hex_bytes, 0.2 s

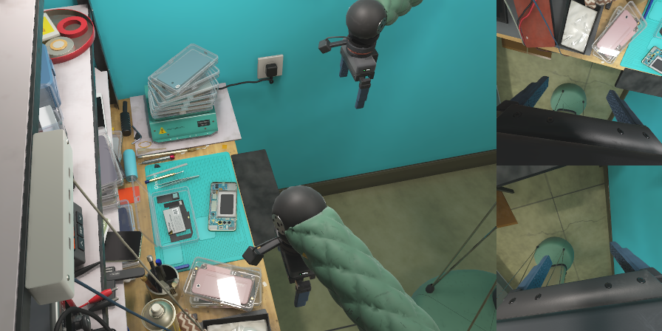R 263 898 972, 0 100 0, -22 0 98, 110. L 81 896 452, 0 100 0, -22 0 98, 110. Camera 1136, 0 78 62, 100 0 0

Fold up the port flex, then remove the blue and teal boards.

8097FA7FB8008008000008047FC806800800800000
